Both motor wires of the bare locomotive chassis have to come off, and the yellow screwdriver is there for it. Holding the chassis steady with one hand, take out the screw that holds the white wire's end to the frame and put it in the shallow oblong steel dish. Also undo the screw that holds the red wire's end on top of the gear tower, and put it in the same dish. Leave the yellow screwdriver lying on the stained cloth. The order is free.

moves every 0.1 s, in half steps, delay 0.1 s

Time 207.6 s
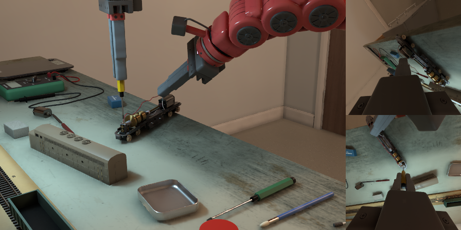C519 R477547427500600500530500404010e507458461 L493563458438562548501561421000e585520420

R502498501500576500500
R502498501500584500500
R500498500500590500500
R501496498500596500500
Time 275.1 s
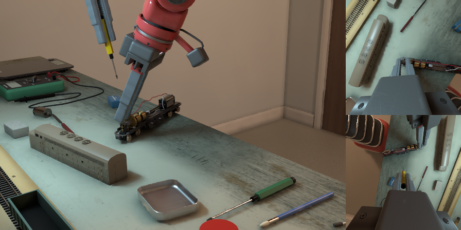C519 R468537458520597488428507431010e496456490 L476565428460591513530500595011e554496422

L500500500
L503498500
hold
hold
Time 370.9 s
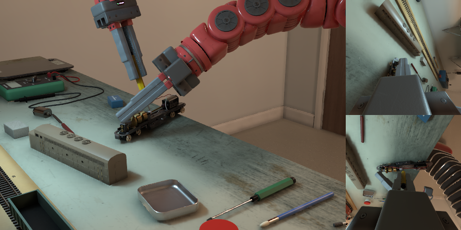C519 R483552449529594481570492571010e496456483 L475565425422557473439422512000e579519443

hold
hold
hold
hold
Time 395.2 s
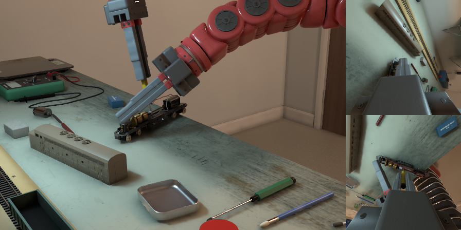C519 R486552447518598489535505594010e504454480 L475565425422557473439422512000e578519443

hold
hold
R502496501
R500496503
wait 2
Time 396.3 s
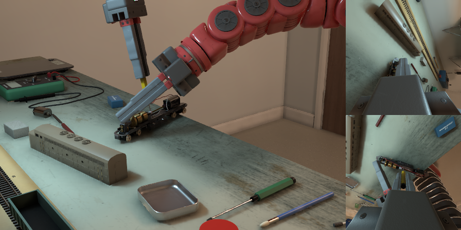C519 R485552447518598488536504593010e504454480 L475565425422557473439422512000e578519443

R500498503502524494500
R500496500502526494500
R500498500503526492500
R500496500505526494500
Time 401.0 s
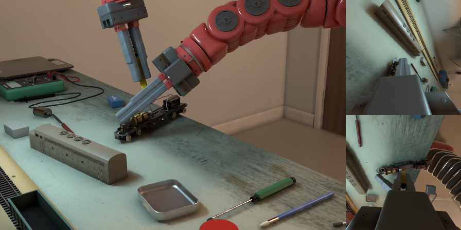C519 R485553448524596485575491565010e499453479 L475565425422557473439422512000e578519443

hold
hold
hold
R500498497
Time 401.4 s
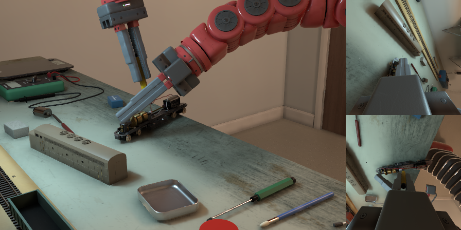C519 R485553448525596485575490565010e498453479 L475565425422557473439422512000e578519443

hold
hold
hold
R503496500
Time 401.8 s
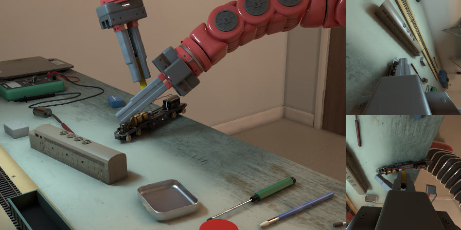C519 R485553448525596485575490565010e498454479 L475565425422557473439422512000e578519443

hold
R502494501
R502492501
R498492499
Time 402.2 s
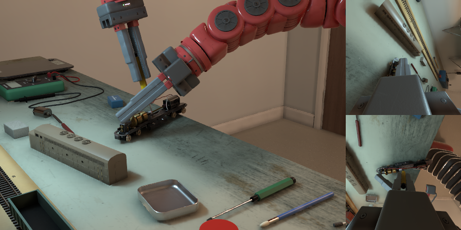C519 R485553448525596485575491565010e498453479 L475565425422557473439422512000e578519443

R497496495
R498500493
R501504496
hold
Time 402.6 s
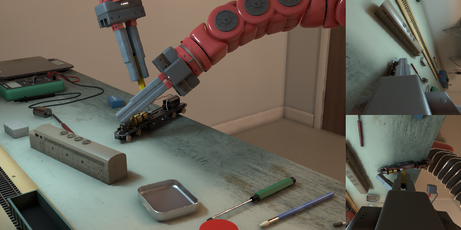C519 R484553447525596485575491565010e498453479 L475565425422557473439422512000e578519443

R504500498
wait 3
R504498501
hold
hold
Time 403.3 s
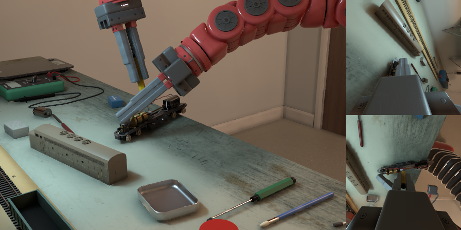C519 R484553447525596485575491565010e498454479 L475565425422557473439422512000e578519443

R504498501
hold
hold
R504498501
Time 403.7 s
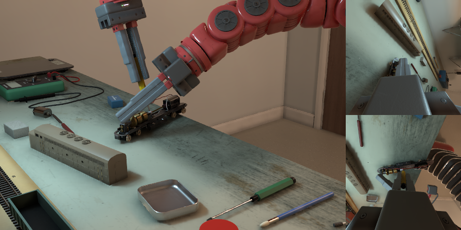C519 R484553447524596485576491565010e498454479 L475565425422557473439422512000e578519443

hold
hold
hold
R504498501
hold
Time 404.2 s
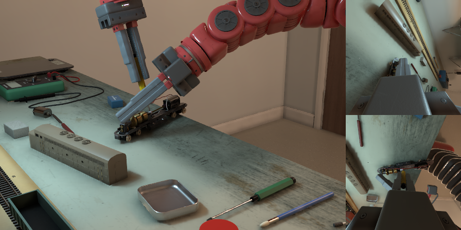C519 R484553447524596484576491565010e498454479 L475565425422557473439422512000e578519443

hold
hold
R503496500
R503494500
R503492500
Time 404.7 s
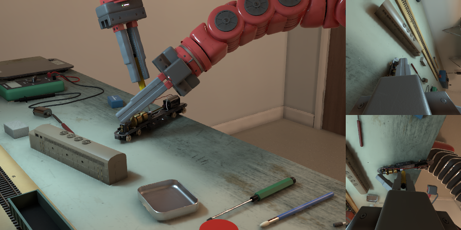C519 R484553447524596484576492565010e498454479 L475565425422557473439422512000e578519443

R504492501
hold
hold
R504496501
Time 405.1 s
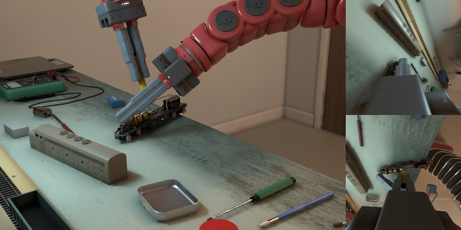C519 R484553448525596485575491565010e498453479 L475565425422557473439422512000e578519443

hold
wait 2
R504498498
R505500497
hold
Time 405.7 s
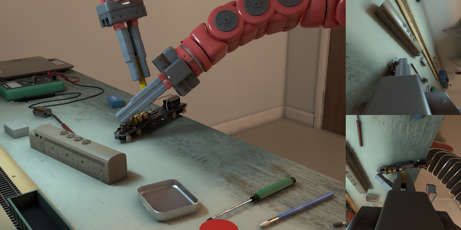C519 R485553448525596485575491565010e498453479 L475565425422557473439422512000e578519443

hold
hold
hold
hold
R504500498
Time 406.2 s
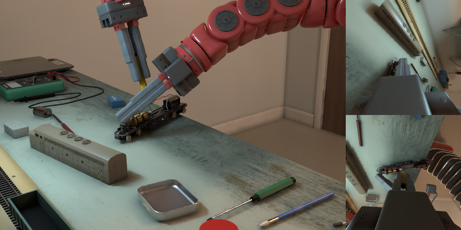C519 R485553448524596485575491565010e499453479 L475565425422557473439422512000e578519443

hold
R502502497
hold
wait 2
R505502497498494503500
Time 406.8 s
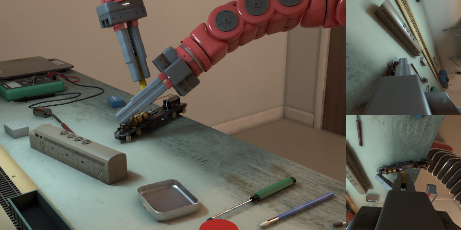C519 R485553447525596485575491565010e498453478 L475565425422557473439422512000e578519443

R504502498495486503500
R504502498495482503500
R503502500493480502500
R504502498495480503500
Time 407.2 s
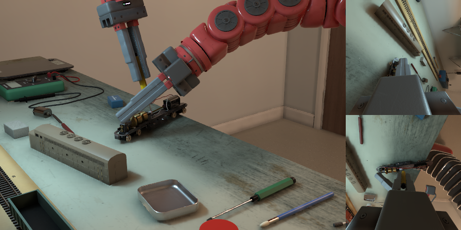C519 R485553447524596485572492569010e499454479 L475565425422557473439422512000e578519443

R504502498493480505500
R504502498493478505500
R502502497495480503500
R502502497496484502500
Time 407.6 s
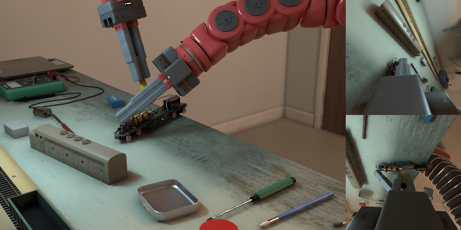C519 R485553448524596485564496577010e499454480 L475565425422557473439422512000e578519443

hold
hold
hold
R504502498499500502500
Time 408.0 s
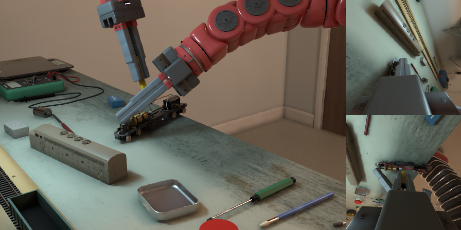C519 R485553447525596485558497581010e499455480 L475565425422557473439422512000e578519443

hold
hold
R504502498498492503500
R504502498495486503500
R504502498493480505500
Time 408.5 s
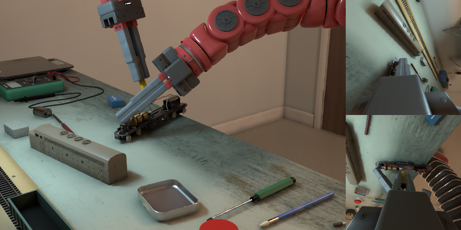C519 R485553447525596485557498582010e499455480 L475565425422557473439422512000e578519443

R504502498493478505500
R504502498493476505500
R504502498493476505500
R504502498493476505500
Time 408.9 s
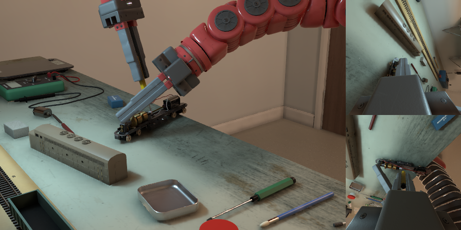C519 R485553447524596485546502589010e500456481 L475565425422557473439422512000e578519443

R504502498493476505500
hold
R502502497497490500500
hold
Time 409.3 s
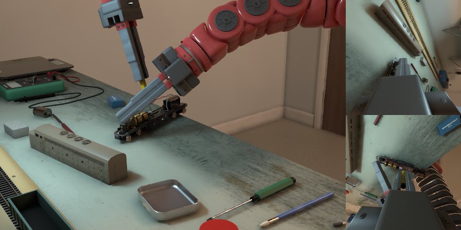C519 R485553447524596485536506593010e500457482 L475565425422557473439422512000e578519443

hold
hold
R504502498
R504500498
R503498500
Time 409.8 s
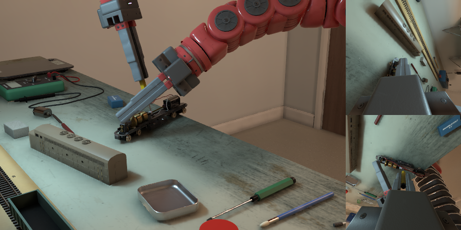C519 R485553447525596485535505593010e500457482 L475565425422557473439422512000e578519443

R501496498
R500492500
hold
hold
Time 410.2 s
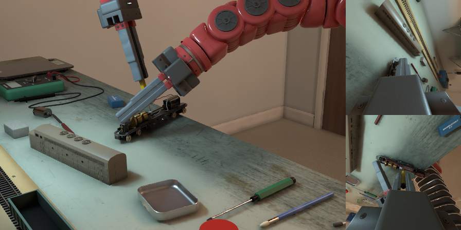C519 R484553447525596485535506593010e500457482 L475565425422557473439422512000e578519443

hold
hold
R502496501
R500496503
hold
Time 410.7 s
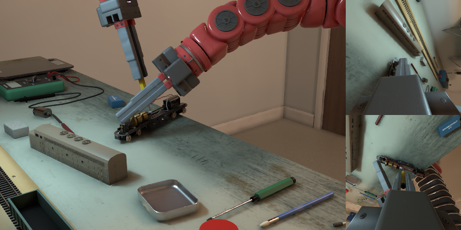C519 R484552448525596485535506594010e500457483 L475565425422557473439422512000e578519443

hold
R502498501
hold
hold
hold
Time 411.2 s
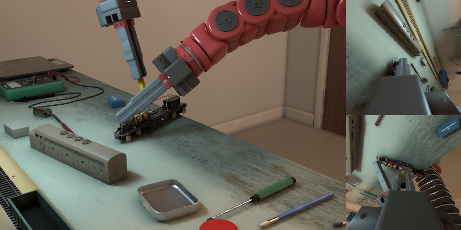C519 R484552448525596485535506593010e500457483 L475565425422557473439422512000e578519443

R504496501502508501500
R504496498504516501500
R504496498507522501500
R502496497508524499500e500496490
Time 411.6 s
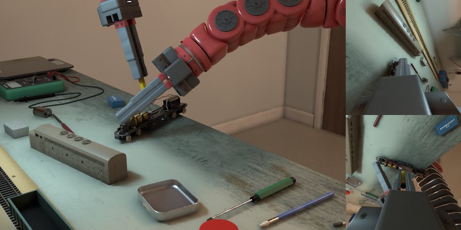C519 R484552448524596485540505592010e500456483 L475565425422557473439422512000e578519443

R504496498508524499500
R506498499507526498500
R503498500507526498500
R506498499507526498500
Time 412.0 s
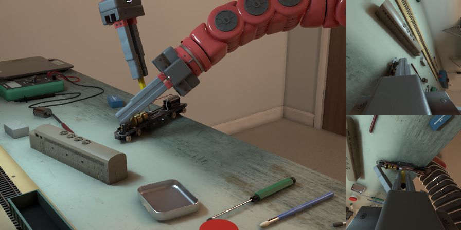C519 R484552448522596486552500585010e500455481 L475565425422557473439422512000e578519443

R506498499508526499500
R506496499507526501500
R504494498507524501500
R502494497507524501500
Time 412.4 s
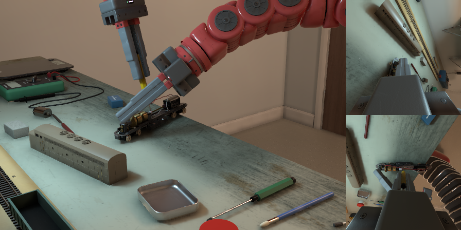C519 R485552448521597487564496577010e501453480 L475565425422557473439422512000e578519443

R504496498507524501500
R504498498507524498500
R506498499506518499500
hold
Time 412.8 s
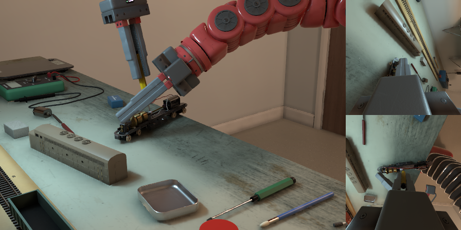C519 R485552447520597488574493567010e501451477 L475565425422557473439422512000e578519443

hold
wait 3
R503498500
R504498501
hold
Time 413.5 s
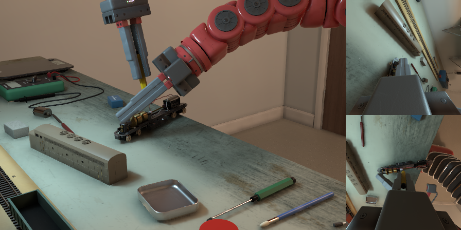C519 R485552447519597488576493565010e502450476 L475565425422557473439422512000e578519443

hold
R503498500
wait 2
R504498498
R505498497
hold
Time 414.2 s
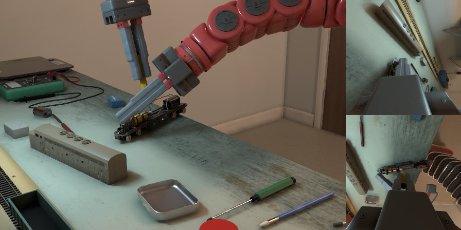C519 R485552447519597488576493565010e502451476 L475565425422557473439422512000e578519443

R504498498
hold
hold
R506498499
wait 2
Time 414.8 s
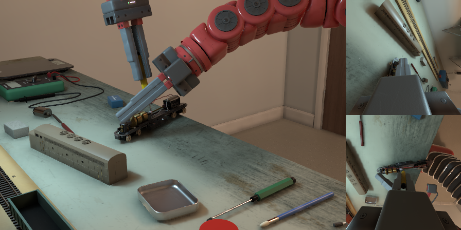C519 R485552447519597488576493565010e502451476 L475565425422557473439422512000e578519443

hold
R504498498
hold
hold
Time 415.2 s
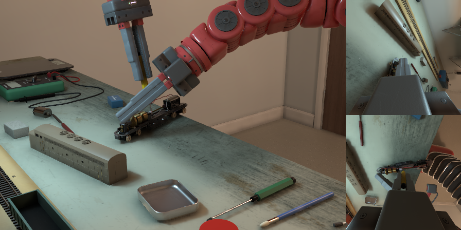C519 R486553447519597488576493565010e502451476 L475565425422557473439422512000e578519443

hold
R503498500498500499500
hold
hold
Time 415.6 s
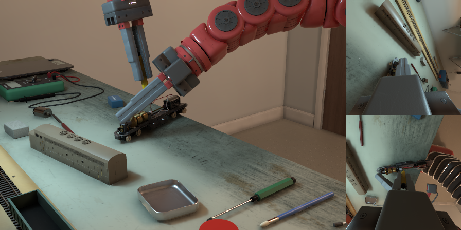C519 R486553447519597488576493565010e502451476 L475565425422557473439422512000e578519443

hold
hold
R504500498
R504502498
hold
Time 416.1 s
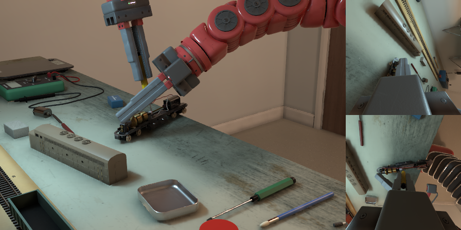C519 R485553447520597488576493565010e502451476 L475565425422557473439422512000e578519443

hold
hold
hold
R504502498499494502500
R504502498496488502500
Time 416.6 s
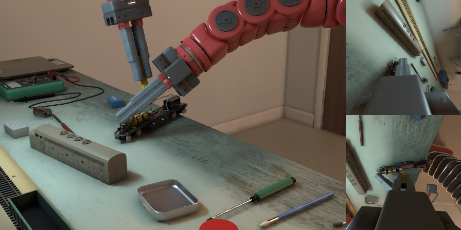C519 R485553447520597488576493565010e502451476 L475565425422557473439422512000e578519443

R502502497496482502500
R504502498495480503500
R504502498495478503500
R504502498495478503500
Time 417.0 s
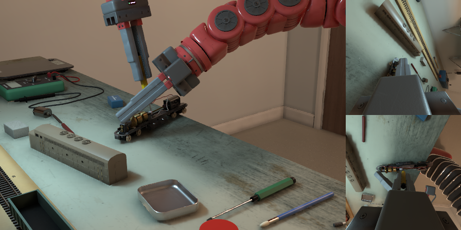C519 R485553447520597488569495572010e502452477 L475565425422557473439422512000e578519443

R506502499495478503500
R504502498496480502500
R504502501
hold
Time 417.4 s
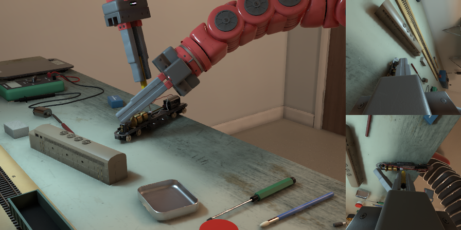C519 R485553447519597488560498580010e502453478 L475565425422557473439422512000e578519443

R504500501500496500500
hold
hold
hold
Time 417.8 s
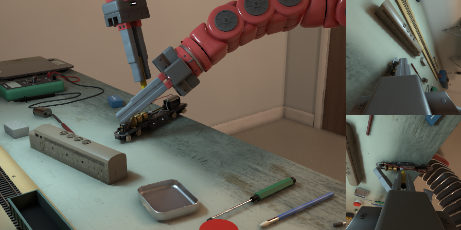C519 R485553447520597487558499581010e502453478 L475565425422557473439422512000e578519443

R506500502499492502500
R506500502498484503500
R506500499498478503500
R504500501496476502500
R504500501496474502500
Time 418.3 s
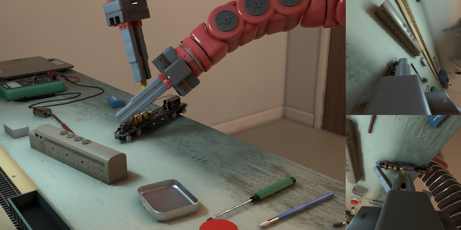C519 R485553447519597487553501585010e503454479 L475565425422557473439422512000e578519443

R504500501496472502500
R504500501496472502500
R504500501498474503500
R504500501496474502500
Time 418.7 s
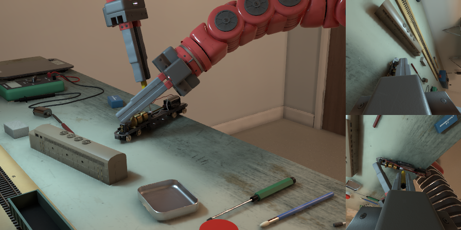C519 R485553447519597487540504592010e503455480 L475565425422557473439422512000e578519443

R506500502495474503500
R506500502495474503500
R504500501498474503500
R504500501499482502500
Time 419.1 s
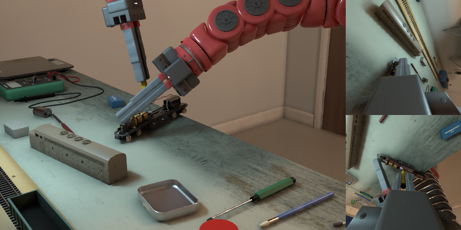C519 R485553447519597487526508596010e503456481 L475565425422557473439422512000e578519443

hold
hold
hold
hold
